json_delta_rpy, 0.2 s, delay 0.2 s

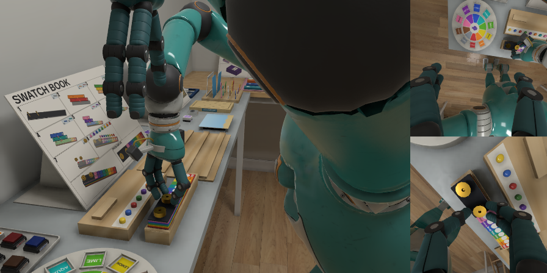R 403 45 73, 0 0 -100, 80 -61 0, 26, tips 0 -22 145, 12 21 146, -12 21 146. L 375 250 346, 0 0 -100, 0 -100 0, 126, tips 0 75 145, 12 -74 147, -12 -74 147. Base. Camera 266 624 431, 9 -93 -36, -99 -10 0

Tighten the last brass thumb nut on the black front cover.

{"right": {"position": {"x": -0.4, "y": -0.4, "z": -0.4}, "rotation": {"roll": 0.0, "pitch": 0.0, "yaw": 25.5}}}
